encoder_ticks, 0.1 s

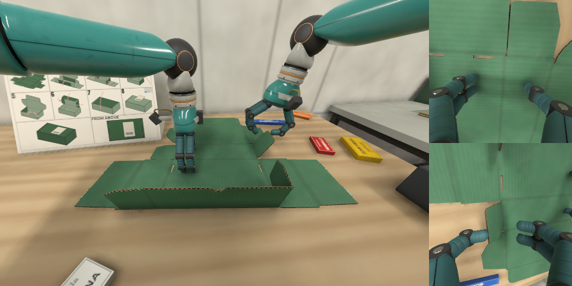R joints 84 45 -80 69 100 -68 -53, 563 -145 64, 0 23 -97, -1 97 23, 42, tips 0 -27 127, 12 32 131, -12 32 130. L joints 76 30 -69 72 74 -83 -123, 515 68 19, -1 -1 -100, 100 1 -1, 80, tips 0 49 145, 12 -48 147, -12 -48 147. Torso joints 477. Base. Head 0 33. Camera 195 0 270, 84 0 -54, 0 -100 0
2998,2559,1138,2828,3182,1277,1441,42,0,-27,127,12,32,131,-12,32,130,2915,2387,1260,2867,2887,1108,646,80,0,49,145,12,-48,147,-12,-48,147,477,0,0,2048,2048,2424

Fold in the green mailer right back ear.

3001,2557,1141,2825,3184,1276,1439,44,0,-29,130,12,32,131,-12,32,131,2903,2385,1249,2867,2871,1125,650,65,0,43,145,12,-42,148,-12,-43,148,475,0,0,2048,2048,2424
